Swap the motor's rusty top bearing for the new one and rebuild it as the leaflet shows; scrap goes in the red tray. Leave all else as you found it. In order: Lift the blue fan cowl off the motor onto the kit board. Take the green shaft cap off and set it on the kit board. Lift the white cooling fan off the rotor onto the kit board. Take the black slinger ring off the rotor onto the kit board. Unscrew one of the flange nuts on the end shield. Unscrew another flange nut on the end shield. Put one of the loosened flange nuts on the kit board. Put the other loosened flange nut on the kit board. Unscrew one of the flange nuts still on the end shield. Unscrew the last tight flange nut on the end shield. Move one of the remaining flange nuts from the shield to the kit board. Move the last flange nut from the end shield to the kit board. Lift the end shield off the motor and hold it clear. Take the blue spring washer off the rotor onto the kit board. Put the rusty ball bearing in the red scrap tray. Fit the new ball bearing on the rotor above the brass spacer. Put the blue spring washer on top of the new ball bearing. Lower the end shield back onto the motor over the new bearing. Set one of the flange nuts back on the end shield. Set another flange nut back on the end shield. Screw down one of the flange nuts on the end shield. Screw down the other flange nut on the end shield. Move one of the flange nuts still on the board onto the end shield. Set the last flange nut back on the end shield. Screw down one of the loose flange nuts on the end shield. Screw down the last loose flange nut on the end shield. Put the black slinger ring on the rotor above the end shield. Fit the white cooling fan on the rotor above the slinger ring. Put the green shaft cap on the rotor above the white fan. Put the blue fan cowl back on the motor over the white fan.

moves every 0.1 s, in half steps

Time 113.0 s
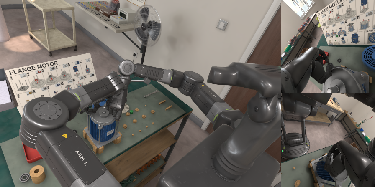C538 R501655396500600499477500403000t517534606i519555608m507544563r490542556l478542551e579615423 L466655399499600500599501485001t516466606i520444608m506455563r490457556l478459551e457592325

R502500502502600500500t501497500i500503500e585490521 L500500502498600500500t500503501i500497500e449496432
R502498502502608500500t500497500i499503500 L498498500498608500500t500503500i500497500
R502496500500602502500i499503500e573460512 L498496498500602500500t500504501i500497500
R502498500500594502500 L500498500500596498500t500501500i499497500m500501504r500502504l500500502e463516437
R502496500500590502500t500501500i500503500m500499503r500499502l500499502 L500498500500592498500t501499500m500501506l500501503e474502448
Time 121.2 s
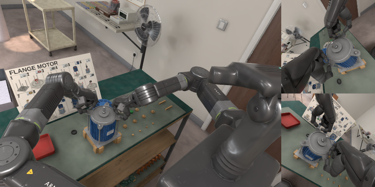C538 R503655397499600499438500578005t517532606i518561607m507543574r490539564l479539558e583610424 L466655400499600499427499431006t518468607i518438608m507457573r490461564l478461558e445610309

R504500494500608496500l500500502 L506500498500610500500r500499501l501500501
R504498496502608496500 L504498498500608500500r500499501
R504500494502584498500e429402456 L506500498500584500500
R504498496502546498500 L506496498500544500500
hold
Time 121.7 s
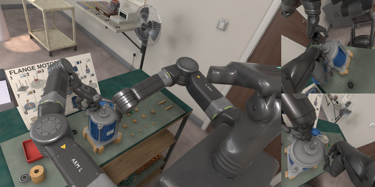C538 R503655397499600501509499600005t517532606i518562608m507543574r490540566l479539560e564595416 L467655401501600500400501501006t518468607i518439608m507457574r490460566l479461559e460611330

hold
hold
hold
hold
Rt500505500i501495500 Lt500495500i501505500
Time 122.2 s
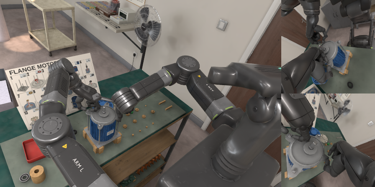C538 R503655397500600500510500599005t517532606i518562608m507543574r490540566l479539560e564595416 L467655400500600500400500501006t518468607i518438608m507457574r490460566l479461559e460611331

L502496496
Ri501495500 Li501505500
Rt500498500i500495500 Lt500502500i500505500
Rt500498499i500499499 Lt501500498i500502498
Rt500501498i500497498m500500498r500500499l500501498 Lt501498497i501503497m500500497r500500497l500500498
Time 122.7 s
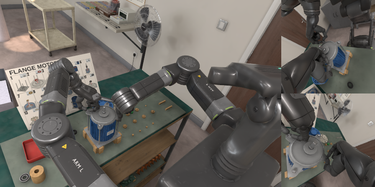C538 R503655397500600500510500599001t517534607i518556609m507543574r490540566l479539560e564595416 L468655400500600500400500501002t517467607i518444609m507457574r490460566l479461559e460611330

R500500500498476500500m500500497r500500497l501500497e518472503 L500500498500478502500
R500498500498436500500t501503499m500500497l501500497e547460514 L498500498500438502500t500497499i500503499m500500497r500500497l500500497
R500498500500406500500i501497499m500500497r500500497l501500497 L496498498500406502500m500500497r500500497e427504406
R500500500500394502500m500500497r500500497e595508540 L496500498502392500500m500500497r500500497l500500498
R498500500500392502500m500500497l500501498 L498500498502390500500m500500497l500499498e443476403
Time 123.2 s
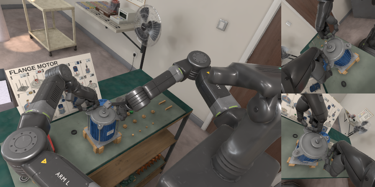C538 R503655397501600500455501589000t518535606i519556608m507543570r490540562l479539555e577590420 L467655400498600499415498448000t517465606i519444608m507457569r490460561l479461556e448611315

R498500500500400502500m500500497r500501498 L498500496502398498500m500499498r500499498l500499498
R500500500500408500500 L498500496502410498500m500499498e476456444
R500500500498416500500 L500500496502416498500
R500500498498418502500t499502499m500501499r499501499l500501499 L500500496502418500500
R500500496498420502500 L502502496502420500500
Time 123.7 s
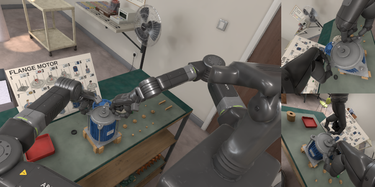C538 R502655398501600500404501529000t519535606i519556608m507544567r490541560l479540554e596594425 L466655400499600499480499402000t517465606i519444608m507456566r490459559l478460554e442600301

R500500498500420502500 L500502496500420500500e506480506
R500500498500420502500 L500502496500420500500
R500500496498420500500 L502502496500420502500
R498500496498422500500t500501500e486560505 L502500496500422502500
R498500496498414500500i500496498e468592503 L502502496500414502500
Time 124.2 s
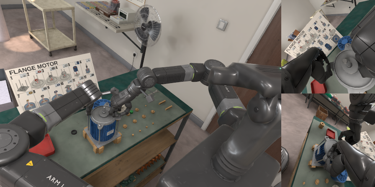C538 R502655397501600500408501460000t518535606i519556608m507544566r490541559l478541554e598601426 L466655399500600500547500412000t517465606i519444608m507456566r490459559l478460554e445595306

R500502496498404500500i500497498e444602496 L502502496500402502500
R502502496498394500500 L504502496500394500500
R502502494500382500500 L504502496498384500500
R502500494500396500500 L504500496498396502500
R502498496498438500500 L504500498498438502500
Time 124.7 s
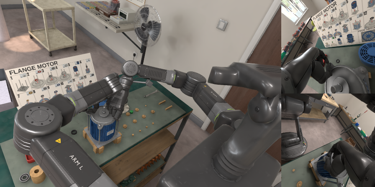C538 R501655396500600500468500405000t518535606i519556607m507544566r490541559l478541554e580616423 L466655399500600501597500476000t517465606i519444608m507456566r491459559l478460554e456595324

R502496498 L502498498
L502496498498496500500
R502494498 L502494498e508492507
R502492498 L502492498
R502488498i501496499 L502490498
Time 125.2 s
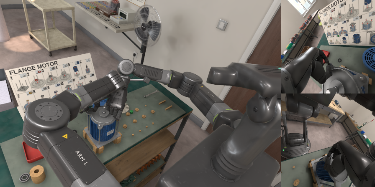C538 R501655396500600499485499401000t518535606i519556607m507544566r490541559l478541554e577616422 L466654399499600500600501494000t517465606i519445608m507456566r491459559l478460554e458594327

R502486498 L502486498
R502486498t500502500 L502486498
R500486498t500503500i500499500e496486500 L502486498
Rt500504501i500499501m499499508r500499507l501498506
R500494498t500504501 L500494496
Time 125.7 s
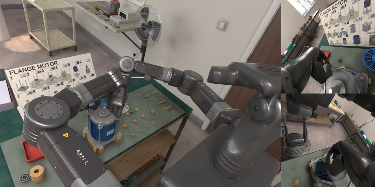C538 R502651397500600499485499401000t518538606i520552607m507544568r490541560l479540555e577614422 L467651399499600500600501494000t517465606i519445608m507456566r490459559l478460554e458592326

Rt500504501
Rt500500499
R500498496t500502498i500497498m500500499r500500499l500500499
R498496494502500500500m500500497r500500497l500500498 L500496496
Rt500503498i500496498l500500497 L500496496500500498500
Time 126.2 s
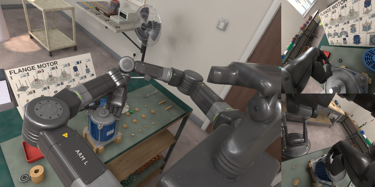C538 R501651396500600500485500401000t517540606i519551607m506543572r490540564l479539558e577614422 L466651399499600500600501494000t517465606i519445608m507456566r490459559l478460554e458592326

Rt500502499i500498499m500500497r500500497
Rm500500497r500501498l501501498
Rr500501498
Rl500501499
R502498496500502500500 L502496498
R502498498500516500500t501500500i500501500m500500501r500500501 L502490494502504500500
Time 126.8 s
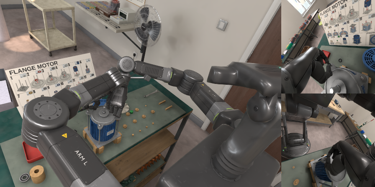C538 R501651396500600500483500401000t517540606i519551607m506543568r490541561l478540555e577614422 L467651399500600500600500493000t517465606i519445608m507456566r490459559l478460554e458592326

R502498498500530502500t500495501i499507500m500500502r500500502l501499502 L503480488502506500500
R502498500500540502500t500492501i499511501m500500505r500501503l501499504 L502474476500512500500
R502496498500540502500t500493500m500500505r500500502 L505474464500516500500
R502496498500540502500m500500502r500500502l500500502 L506484448500520500500
R500498498500540502500m500500501l500500501e537492509 L507498436500522500500
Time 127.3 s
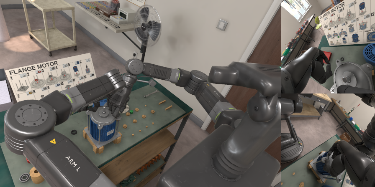C538 R502651396499600500451499413006t518532606i518562608m506543573r490541565l479539559e586614425 L468647390500600500598500480000t517465606i519445608m507456566r490459559l478460554e453589319

R500498498500540502500r500499501 L507512430500524500500e463500441
R500496498498540502500r500499501 L507526430500528500500e465502439
R502496498498540502500 L507542442500530500500
R504500500500540502500 L506562452498530500500
R502498500500540502500 L505572466498528500500
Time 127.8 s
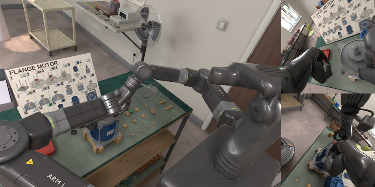C538 R502651396497600500423498436006t518532606i518562608m506543574r490540566l479539560e594612426 L469657376500600500590500456000t517465606i519445608m507456566r490459559l478460554e444592305

R502498500500540502500 L504578474500526500500
R502498500500538502500 L504580480500524498500
R502496498500538502500 L504580480500526498500e486540479
R502498498500540502500e510492499 L502580480500528500500e490538479
R502496498500540502500 L501578482502526500500e490540477
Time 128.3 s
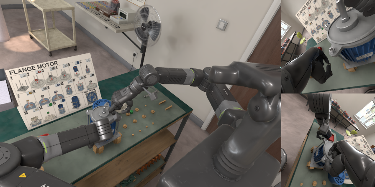C538 R502651397496600501406497466006t518532606i518562608m506543574r490540566l479539560e600609427 L470678371500600499577500436000t517465606i519445608m507456566r490459559l478460554e441603298

R502498498500540502500 L503580482502526500500e492544479
R502498500500540502500e508484501 L503574482500524500500e492540479
R502498498500540502500 L501564486500520500500e497534488
R502496498500540502500 L501552490502514500500e499526492
R502498498498540502500 L500540494t502497499i501503498r499499499l500500499
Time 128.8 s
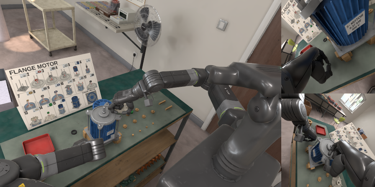C538 R502651397495600502400495501006t518532606i518562608m506543574r490540566l479539560e602606427 L470696368500600500565500424000t517465606i519445608m507456566r490459559l478460554e439612295

R502498500500540502500 L502528496
R502496500500540502500 L502512500500500500500
R502498498500540502500
R502498498500540502500
R502498498500540500500
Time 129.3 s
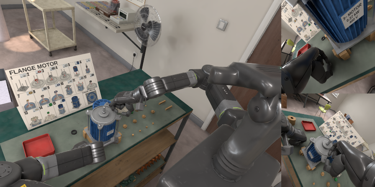C538 R502651397494600503407493536006t518532606i518562608m506543574r490540566l479539560e598606427 L470699368500600500565500424000t519465606i519445607m507456566r490458559l478460553e439615295

R502498498500540500500
R502498498500538502500
R502498498500524502500
R502498498500510500500
L502498498
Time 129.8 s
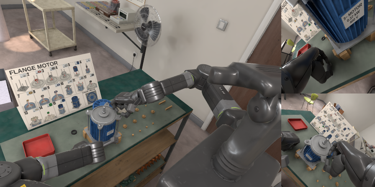C538 R502651397494600504417493556006t518532606i518562608m506543574r490540566l479539560e592606426 L470699368500600500565500424000t519465606i519445607m507456566r490458559l478460553e439615295

hold
hold
R500508500496500496500e498496500
R500518500494500494500
R500520500495500492500
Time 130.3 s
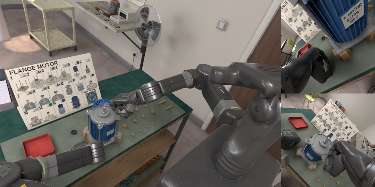C538 R502653397497600502417497556006t518532606i518562608m506543574r490540566l479539560e591606426 L470699368500600500565500424000t519465606i519445607m507456566r490458559l478460553e439615295

R502518500497500492500
hold
R502502498
hold
hold
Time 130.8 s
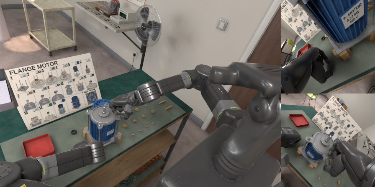C538 R502655397500600501417500556006t518532606i518562608m506543574r490540566l479539560e590607426 L470699368500600500565500424000t519465606i519445607m507456566r490458559l478460553e439615295

Lt499497498i500503499
Rt500503500i500497499
Rt500505500i500495499
Ri500495500
Rt500501500i501496500
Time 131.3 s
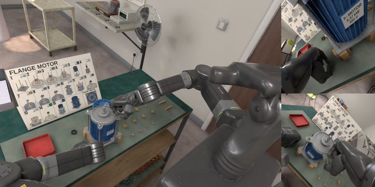C538 R503655397500600501417500556000t518535606i518558608m506543574r490540566l479539560e590607426 L470699368500600500565500424000t518465606i519445608m507456566r490458559l478460553e439615295

Rt500497500i501496500
Rt500498500i500499500
Rt500501499i500497498m500500499r500500499l500500499
Rt500503498m500500497r500500497l500500498
R502498498498506500500t501504498i501496498l501500497
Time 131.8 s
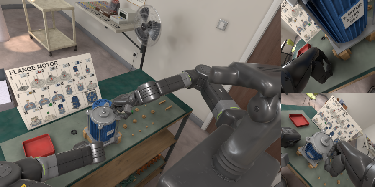C538 R502655397500600500417500556000t518535606i519556607m506543572r490540564l479539558e590607426 L470699368500600500565500424000t518465606i519445608m507456566r490458559l478460553e439615295

R504500498498540500500t500503499m500500497r500500497
R504500498500576500500t500503499m500500497r500501498l500501498
R504500496500596500500t500504499i500495498r500501498l500501498e412496477
R504500494500602500500t501505499m500500497r500501498e406468469
R504500494500602498500t502505498i501494497r500501497l500501498e409432459
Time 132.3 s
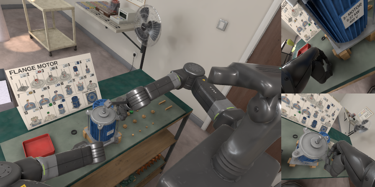C538 R503655397499600499474501596000t517535606i519556608m506543568r490541561l479540555e575605422 L470698368500600500565500424000t518465606i519445608m507456566r490458559l478460553e439615295

R504500494502594498500t501506498i501493497m500500497l500501498e419416454
R502500496502562498500i501492496m500501498r500501497l500501498e447440464
R502500498502526498500t501507497m500501498l500501498
hold
Ri502492495m500501498r499501498l500500498
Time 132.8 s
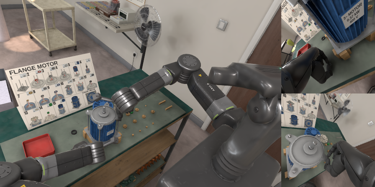C538 R503655397500600500510500599000t517535606i519556608m506544565r490542557l478542552e564593415 L470699368500600500565500424000t518465606i519445608m507456566r490458559l478460553e439615295

hold
Rt501505497i501493496l500500499
Rt501504498i500494497m500500499
R500500500498474500500i501495497e518476503
R500500502498426500500t501504499e555464518
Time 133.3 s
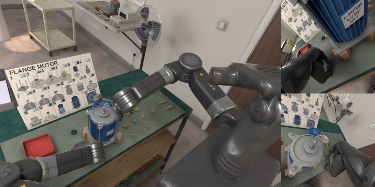C538 R503655397501600500498500600000t517535606i519556608m506545563r490543556l478542551e565591415 L470699368500600500565500424000t518465606i519445608m507456566r490458559l478460553e439615295

R500500502500390502500t501503500i501496498
R500500502500376502500m500500501r500500501l501500501
R500502500500380500500t501503499
R500502500500384500500m500500502
R500502498500392502500r500500501
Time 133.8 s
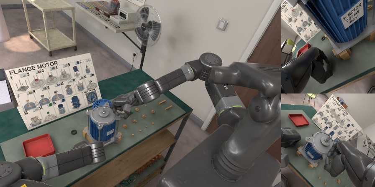C538 R502655397501600500412501548000t518535606i519556608m506545564r490543557l478542552e589591424 L470699368500600500565500424000t518465606i519445608m507456566r490458559l478460553e439615295

R500502498500406502500l500499501
R500502498500416502500m500499501r500499501e542508505
R500502498498420500500
R500500498498422500500
R500500498500422502500e501554508
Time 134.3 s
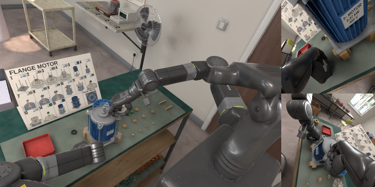C538 R502655397501600500403501477000t518535606i519556608m506544565r490542558l478541553e599595426 L470699368500600500565500424000t518465606i519445608m507456566r490458559l478460553e439615295

R500500498500422502500e489584509
R500502498500414500500e468604503
R500502496498400498500e438604493
R502502496498390498500
R502504494498382500500
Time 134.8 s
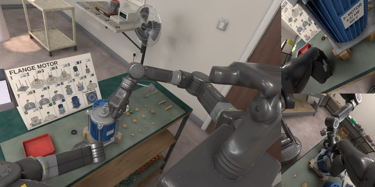C538 R501655397500600500453500412000t518535606i519556607m506544565r490542558l478541553e588616425 L470699368500600500565500424000t518465606i519445608m507456566r490458559l478460553e439615295

R502500494500402500500
R504498496498448500500
R504496498
R504496500500498498500
R504494500
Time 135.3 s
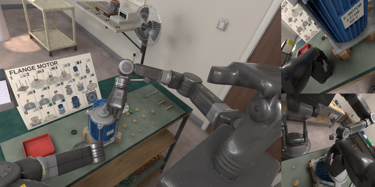C538 R501655396500600499485499401000t518535606i519555608m506544565r490542558l478541553e577617422 L470699368500600500565500424000t518465606i519445608m507456566r490458559l478460553e439615295

R502492498
R502488498i500497498m500500501r500500501l501500501
R502486498
R502486500
R502486498
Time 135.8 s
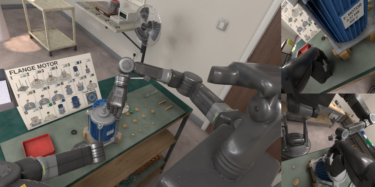C538 R501652396500600500485500401000t518535606i519555608m506544566r490542559l479541554e577616422 L470699368500600500565500424000t518465606i519445608m507456566r490458559l478460553e439615295

R502488498
hold
hold
hold
R508494505500504500500
R515490509500506500500
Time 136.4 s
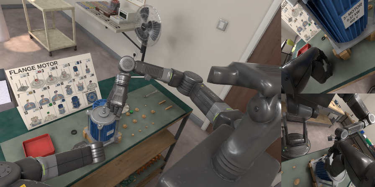C538 R502651397500600500483500401000t518535606i519555608m506544566r490542559l479541554e577615422 L470699368500600500565500424000t518465606i519445608m507456566r490458559l478460553e439615295

R523484516500508500500
R530482522500512500500
R538488529500518500500e547490514
R542500533500522500500
R543520536500524500500
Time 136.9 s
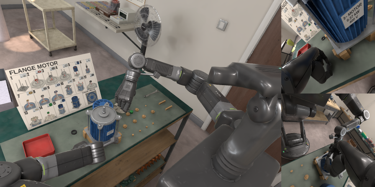C538 R510649404500600500470500405000t518535606i519555608m506544566r490542559l479541554e588614425 L470699368500600500565500424000t518465606i519445608m507456566r490458559l478460553e439615295

R541538535500526500500
R538554531500526500500
R532562525500526500500
R527568520500524500500
R523572516502522500500e544526495
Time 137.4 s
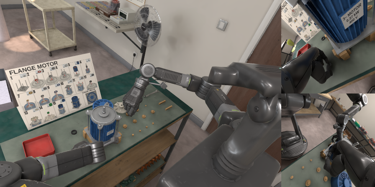C538 R519665411500600499449500414000t518535606i519555608m506544566r490542559l479541554e603621426 L470699368500600500565500424000t518465606i519445608m507456566r490458559l478460553e439615295

R519574514502522500500e539522495 Lt500498500i501504498
R517574513500524500500
R517574511500524500500
R519574514500526502500
R517570511502524502500
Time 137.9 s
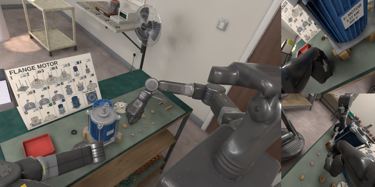C538 R523684415500600499432500427000t518535606i519555608m506544566r490542559l479541554e612628424 L470698368500600500565500424000t518466607i519445608m507456566r490458559l478460553e439615295

R517566511500522500500
R511558507500518500500
R508548505500512500500
R504536500502506500500e500508498
R502524500
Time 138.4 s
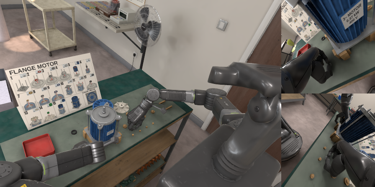C538 R526697417500600499424500435000t518535606i519555608m506544566r490542559l479541554e616633422 L470698368500600500565500424000t518466607i519445608m507456566r490458559l478460553e439615295

R500510498
hold
hold
R500498498
Lt500496498
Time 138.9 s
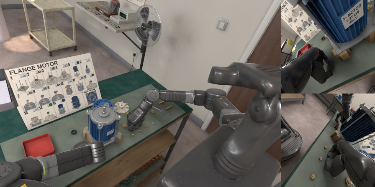C538 R525699417500600500424500435000t518535606i519555608m506544566r490542559l479541554e616633422 L470698368500600500565500424000t518466607i519445608m507456566r490458559l478460553e439615295

Rt500501499i500499499 Lt500498499i500501499
R500496498t499500500i500499500 L500498498t500501500i500501500
Rt500499500i500501500 L500496498i500499500
R500494498t500498500i500502500 L500494498t500502500i500498500
R498484498500504500500t501497500i500503500 L500484500500504500500t500503500i500495500m500500501r500500501l500500501
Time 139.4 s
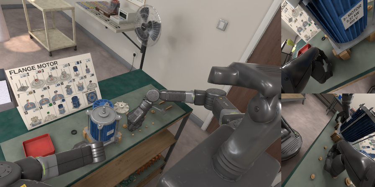C538 R525698417500600500424500435002t518534606i519557607m506544566r490542559l479541554e616633422 L470698368500600500565500424002t518467606i519444608m507456566r490458559l478460553e439615295

R494464500500512500500t500497500i499506500m500499503r500499503l500499502 L500466500500510500500i499494500m500501504r500502503l501501502
R486450499500528500500t500499500m500500506r500498503l500498503 L502448500502526500500t500501500i499495500m500500506r500502504l501502503
R478446498498548498500m500500506r500498504 L504440498500544500500m499500506l501502503e489448459
R472446496498560498500m500500502r500499503l501499503 L504438500500558500500r500500502e491438457
R468444495498564498500m500500502 L504438502500564500500r500500502l500500502e497436458
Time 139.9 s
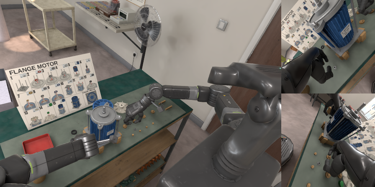C538 R520686417501600499406501466006t518532606i518562608m506543572r490540564l479538557e618628423 L471685368500600500535500406007t518469606i518438608m506456573r490460563l479462557e438604288

R466444497500566498500m500500502r500500502 L504438502500564500500m500500501r500500502e499436460
R468446497500566498500l500500501 L504438500500564500500r500500502e503446464
R468446497498564500500r500501502 L504440500500560498500m500500501r500500502l501499501e508446477
R472452498498558498500l500501501 L504448500500556498500e511448489
R474452498498554498500 L502446504502552500500l500500501e511454493
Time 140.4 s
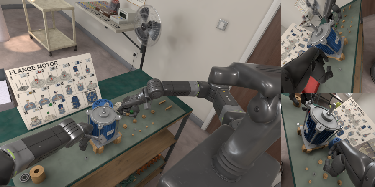C538 R512673417502600497402503520006t518532606i518562608m507543574r490540566l479539559e614622425 L472670369500600500483500402007t518469606i518438608m506456574r490460566l479461559e439590280

R476456496498554498500 L504442504502550500500l500500501e501492486
R474456498500554498500 L506438502500550500500e495516486
R472454496500554498500 L508438501498554500500
R470448496500560498500 L510438503500562500500
R466444497498564498500 L512446505500564498500
